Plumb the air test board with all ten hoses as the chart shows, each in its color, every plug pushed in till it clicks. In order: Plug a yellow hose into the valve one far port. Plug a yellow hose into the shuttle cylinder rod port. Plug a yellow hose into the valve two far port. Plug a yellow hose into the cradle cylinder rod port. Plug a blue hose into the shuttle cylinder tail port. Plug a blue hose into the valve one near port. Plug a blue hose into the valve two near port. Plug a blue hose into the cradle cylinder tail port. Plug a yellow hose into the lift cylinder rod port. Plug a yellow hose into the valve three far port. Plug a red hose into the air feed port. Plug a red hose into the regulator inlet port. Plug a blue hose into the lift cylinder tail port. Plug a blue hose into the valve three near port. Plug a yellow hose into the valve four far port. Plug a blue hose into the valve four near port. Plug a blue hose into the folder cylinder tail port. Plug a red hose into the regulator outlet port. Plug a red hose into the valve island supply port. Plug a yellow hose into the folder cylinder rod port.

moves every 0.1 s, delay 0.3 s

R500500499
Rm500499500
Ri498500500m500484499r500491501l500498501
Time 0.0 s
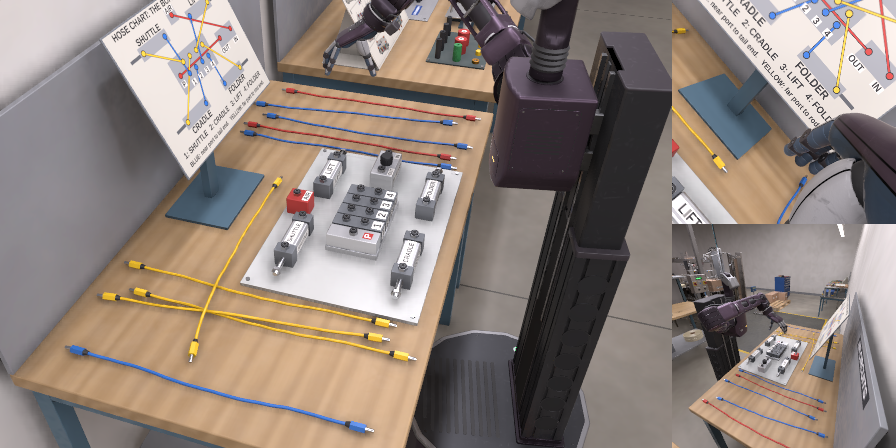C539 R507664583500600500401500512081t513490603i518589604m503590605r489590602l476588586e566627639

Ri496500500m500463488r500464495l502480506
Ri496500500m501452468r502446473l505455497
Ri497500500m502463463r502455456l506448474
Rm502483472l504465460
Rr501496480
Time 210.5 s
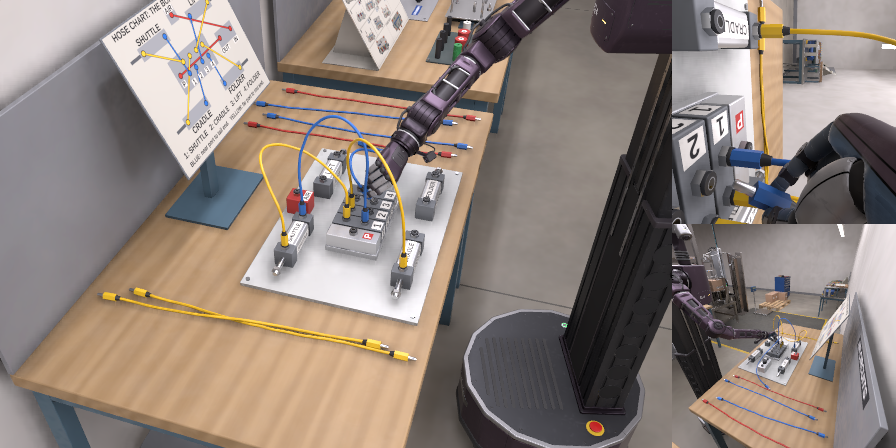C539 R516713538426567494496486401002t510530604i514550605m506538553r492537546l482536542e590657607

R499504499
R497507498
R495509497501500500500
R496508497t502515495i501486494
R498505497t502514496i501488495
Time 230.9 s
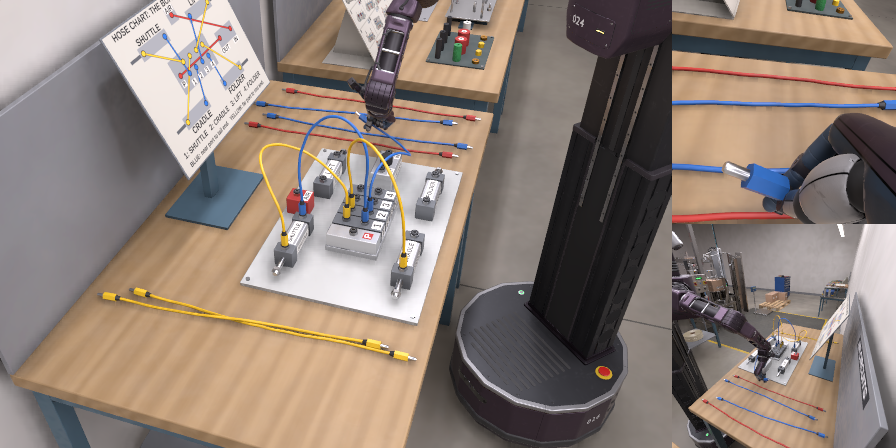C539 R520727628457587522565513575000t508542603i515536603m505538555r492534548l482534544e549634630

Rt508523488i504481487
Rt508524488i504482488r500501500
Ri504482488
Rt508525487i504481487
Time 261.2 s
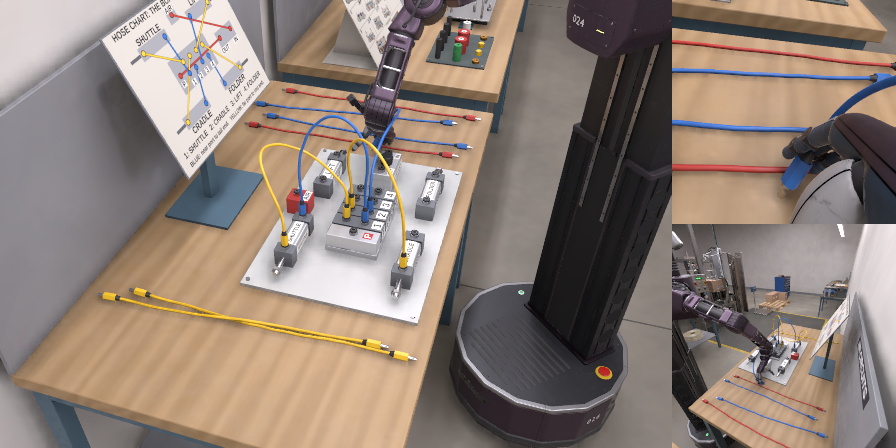C539 R519732618457587522565513575081t513489603i518584605m503589605r490590602l477587586e551640620

hold
Ri499497500
hold
Ri499499500
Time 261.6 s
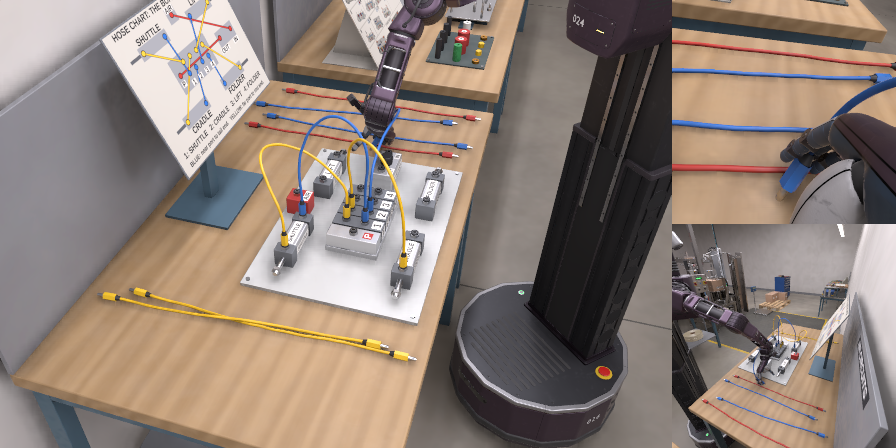C539 R519733618457587522565513575081t513489603i518581606m503590605r490590602l477587586e551640620

hold
hold
Ri500498500m500500499
hold
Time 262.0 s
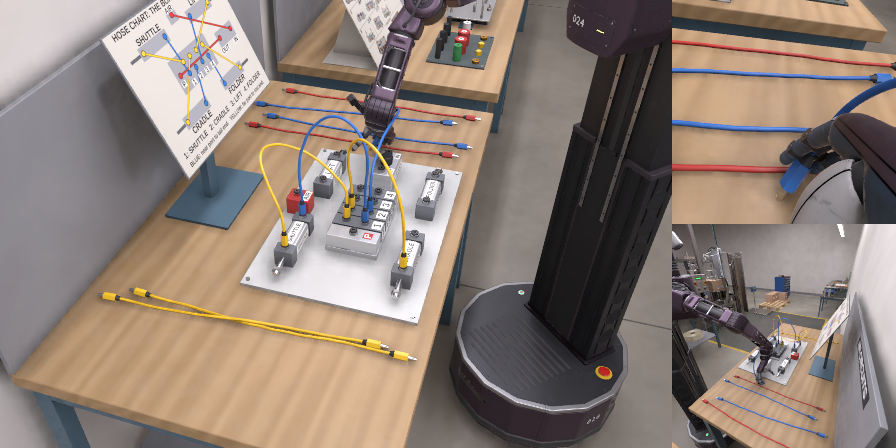C539 R519733618457587522565513575081t513489603i517580606m503590605r490590602l477587586e551640620

hold
Ri499500500
hold
hold
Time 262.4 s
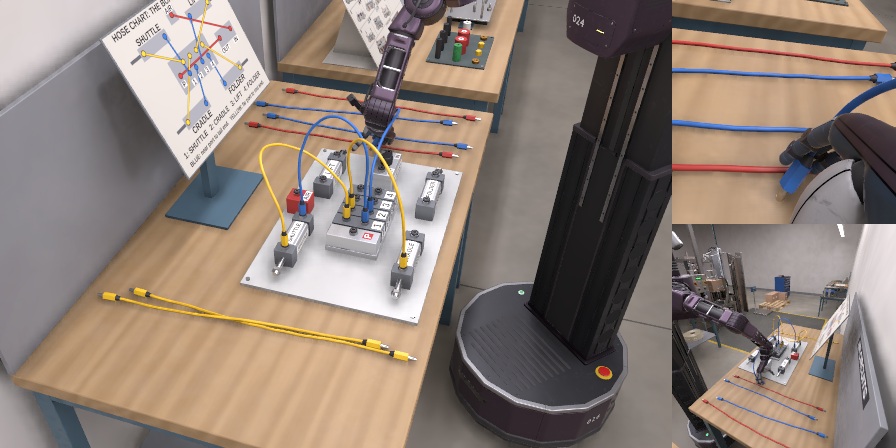C539 R519733618457587522565513575081t513489603i517579606m503590605r490590602l477587586e551640620

Ri500499501m501500501
Ri500498501
hold
hold
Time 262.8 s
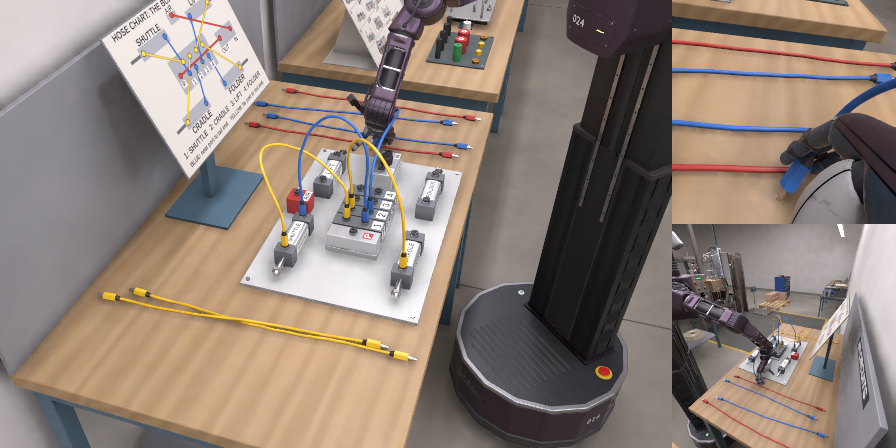C539 R519733618457587522565513575081t513489603i517580606m503590605r490590602l477587586e551640620

Ri500499500
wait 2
Ri501513496m499500500
Ri502513496
Ri503513496
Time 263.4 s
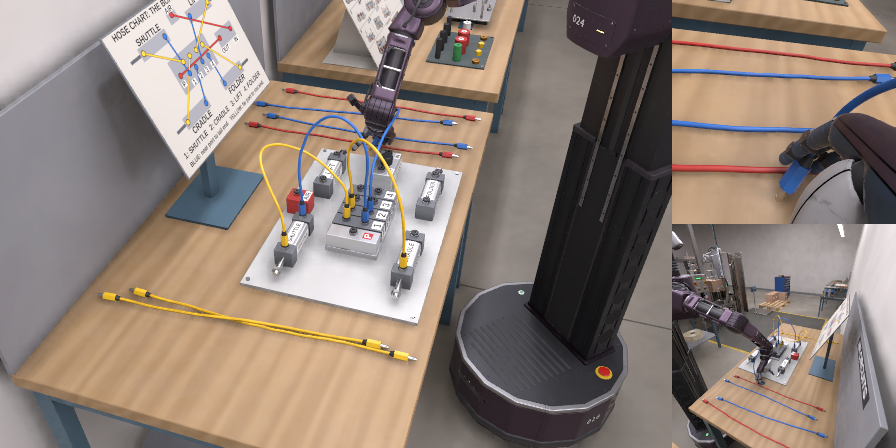C539 R519732618457587522565513575081t513489603i518580606m504590606r490590602l477587586e551640620

Ri502513494
Ri501513494m501499500
Ri500511494
Ri500511493
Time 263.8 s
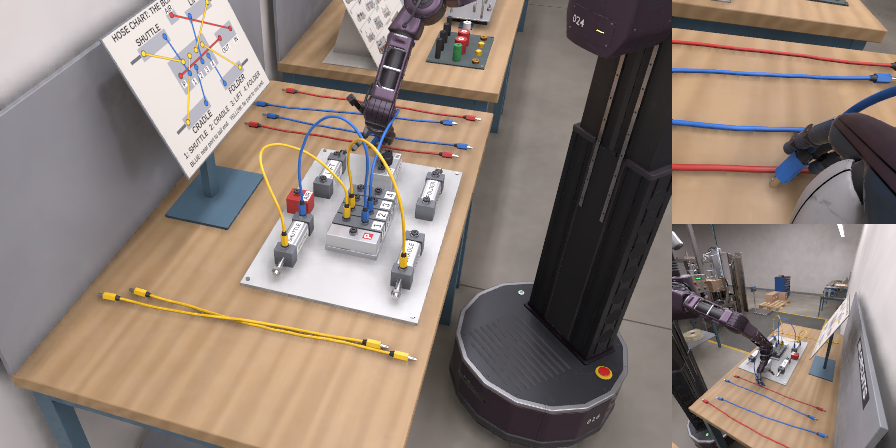C539 R519733618457587522565513575081t513489603i520592603m503590605r490590602l477587586e551640620

hold
Ri500508494
Ri500508493
Ri500509493
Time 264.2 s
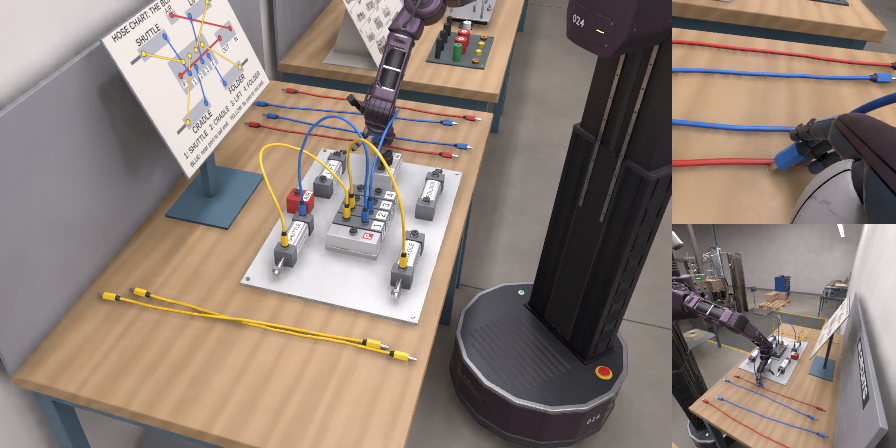C539 R519733618457587522565513575081t513489603i522604597m503591605r490590602l477587586e551640620

Ri499509492
Ri499509491
Ri499506494
hold
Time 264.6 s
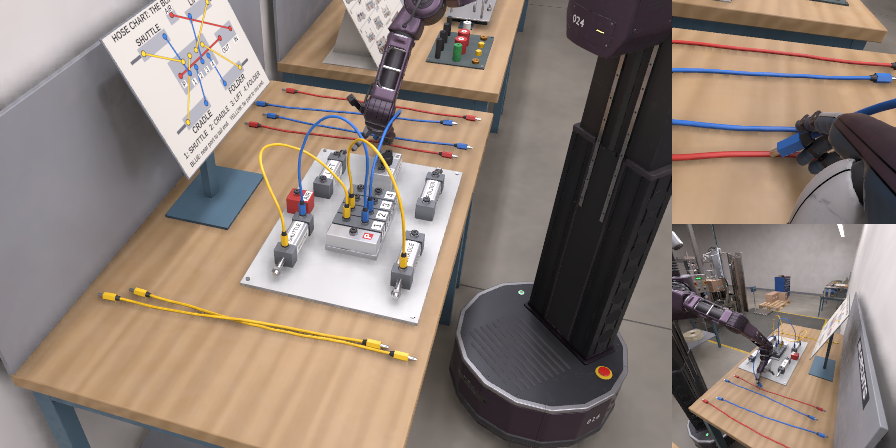C539 R519733618457587522565514575081t513489603i523613589m503591605r490590602l477587586e551640620

hold
Ri500501499
R500496497i500501498
R496490491
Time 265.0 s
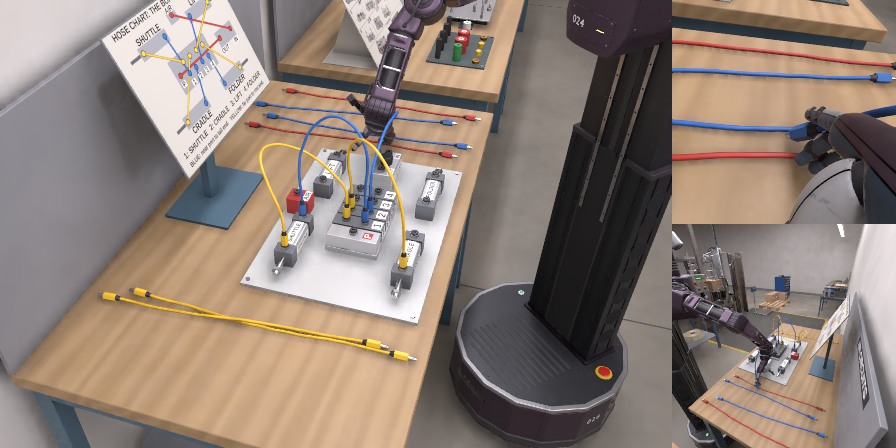C539 R519733618457587522565514575081t513489603i522620582m503590605r490590602l477587586e551640620

R492483488i500502497
R488478491i500503496
R486475496
R484475498
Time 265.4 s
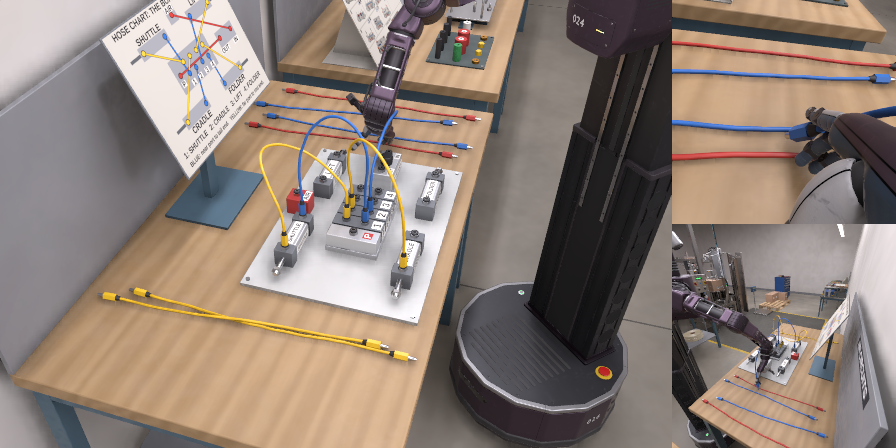C539 R518730616457588522565514575081t513489603i522620583m503589605r490590602l477587586e550638619

R486478499
R493487499
hold
hold
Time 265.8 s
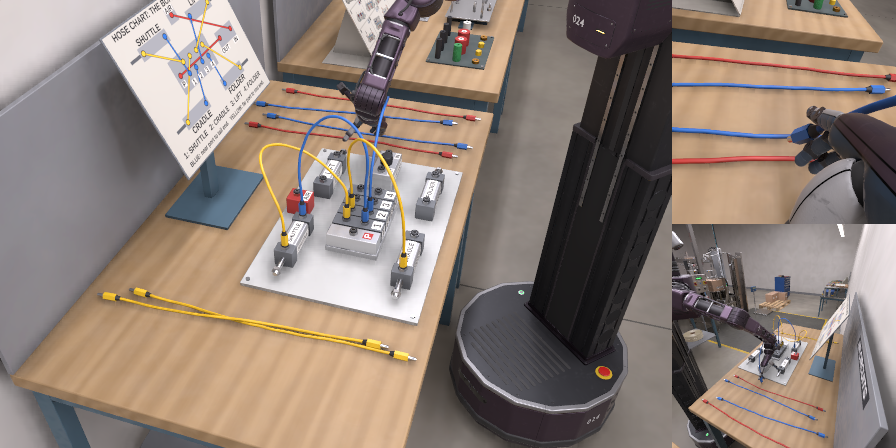C539 R512721615457588522565514575081t513489603i522621581m504589605r490590602l477587586e548633619

hold
hold
hold
Ri500501499
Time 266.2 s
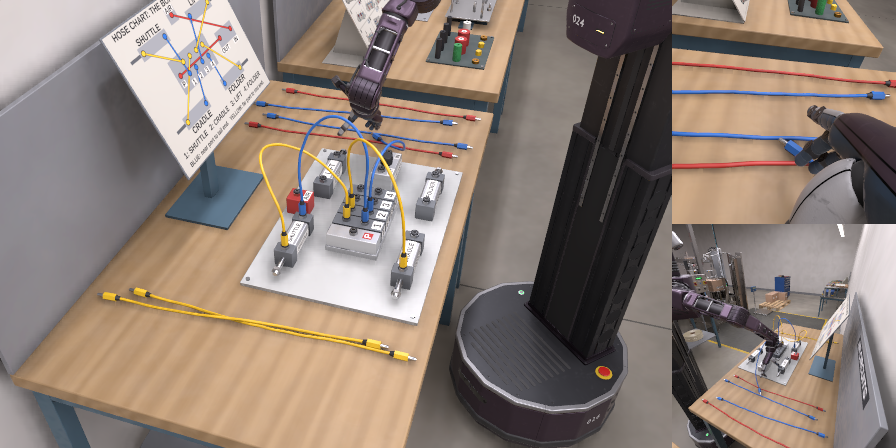C539 R510719615457587522565513575081t513489603i522622580m504589605r490590602l477587586e548632619

hold
Ri498496505m500493500r500498501
Ri495485514m500475495r499482500l500492504
Ri492474521m500455478r500452486l503468504
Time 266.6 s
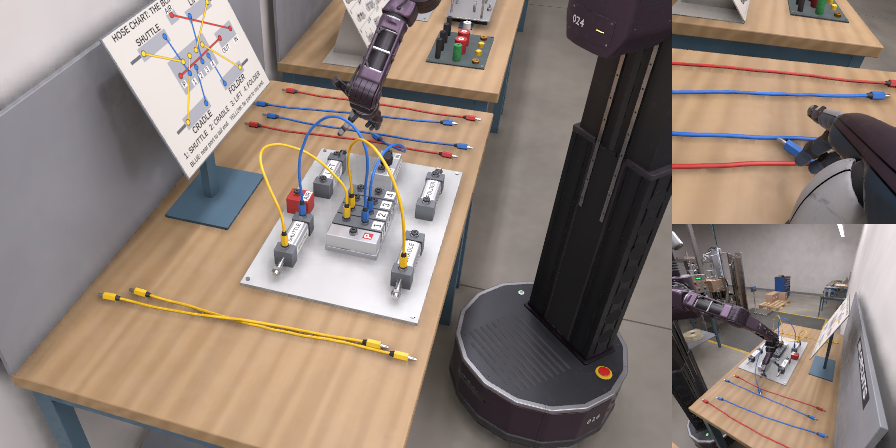C539 R510719615457587522565513575081t513489603i522622580m504589605r490590602l477587586e548632619

Ri493474518m501456461r502448464l506448486
Ri495480511m502473463r503465454l505455465
Rr502488466l503477463
Rm500498492l500497475
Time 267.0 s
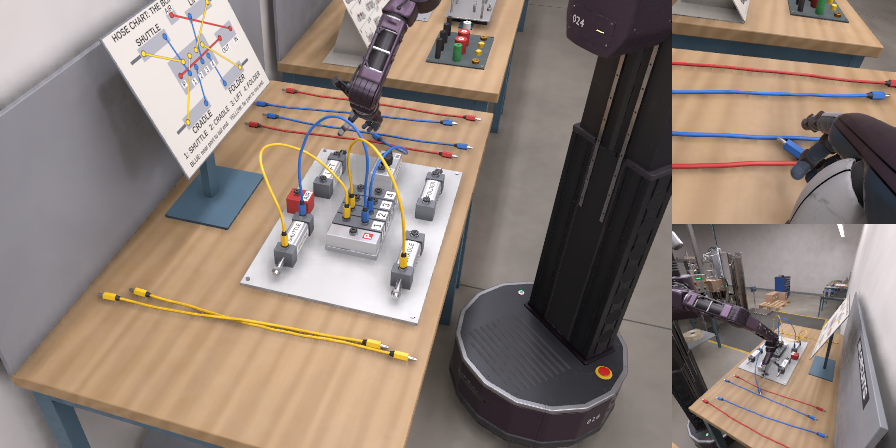C539 R510719615457587522565513575077t513489603i516605596m502554594r489556598l478567592e548632619

Rr500500496l500501490
hold
hold
hold
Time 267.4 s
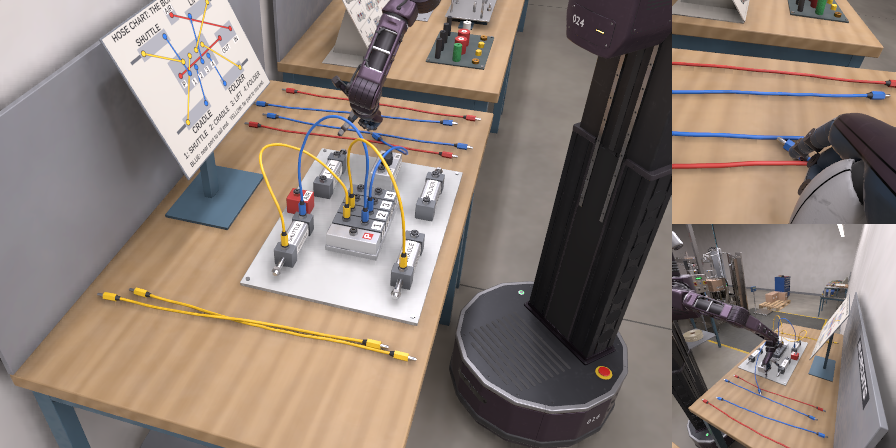C539 R510719615457587522565513575061t513490603i513590603m505537563r492534556l482533553e548632619

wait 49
R507503505500502500500t500515502i500485502
R514506509500505499500t500517502i500482502
R518508512500506498500i500484501
R518507512500506498500t500510500i500489500
R517508512500506498500t500510500i500489500e501502508
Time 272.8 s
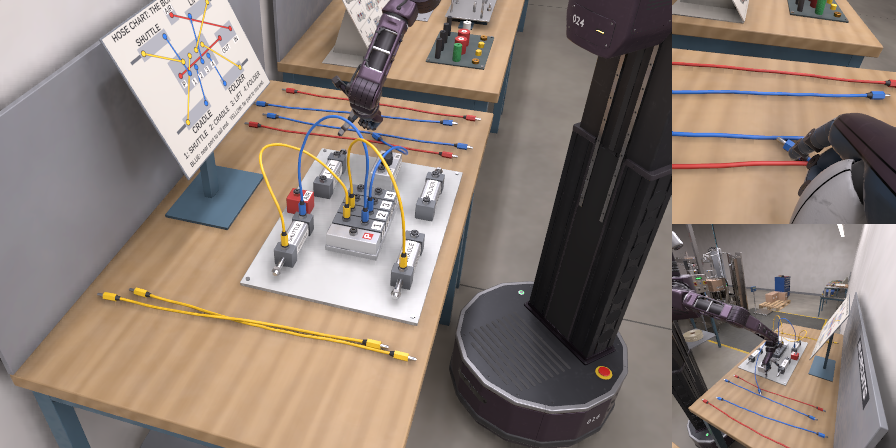C539 R512720616457588523566513574051t513496604i513582605m505537563r492534556l482533551e548633621

R517508512500506498500t500512500i500488500e501502507
R517507512501506498500i500495500
R518507512501506498500t500504500i500497500
R517508512500506498500t500506498i501490498m500500499r500500499l500500499
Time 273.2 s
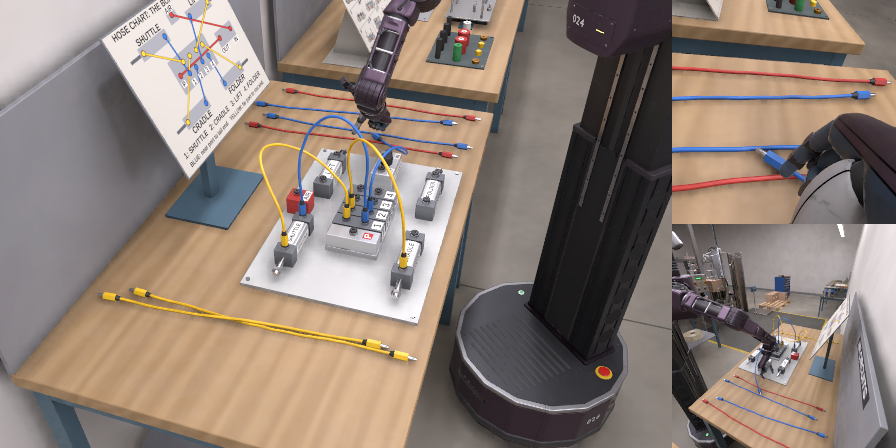C539 R519723621462589526573512568027t513511605i513565606m505537563r492534556l482533551e549634624

R517508512500506498500t500503500i500497500r499500500
R518508513500507498500t500511498i501490498r500500499
R516507511500506498500t499499500i499502500r500500501
R511504507t499499500i499503500m500500501
